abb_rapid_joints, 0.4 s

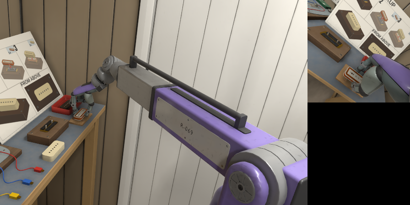R joints 31 88 195 29 -64 -54, 733 -303 31, 0 0 -100, 96 26 0, 26, tips 15 26 123, 24 67 123, 7 67 124, -9 32 78, -19 33 70. Torso joints 634. Camera 98 520 570, 35 -84 -41, -89 -44 14
MoveAbsJ [30.9,88.1,194.7,29.0,-63.7,-53.6], vmax, fine, tool0;
g_MoveTo 26.4;
Set_thumb [15.2,25.9,122.8];
Set_index [24.3,67.2,123.4];
Set_middle [6.8,67.5,123.9];
Set_ring [-8.8,31.7,78.1];
Set_little [-18.6,32.6,70.2];
Set_torso [634.1];

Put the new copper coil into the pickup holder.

MoveAbsJ [30.8,88.6,194.9,28.8,-64.1,-53.3], vmax, fine, tool0;
g_MoveTo 11.0;
Set_thumb [16.0,34.4,119.4];
Set_index [22.8,59.7,122.1];
Set_middle [5.8,62.6,121.7];
Set_ring [-8.7,30.3,73.0];
Set_little [-16.2,31.7,65.2];
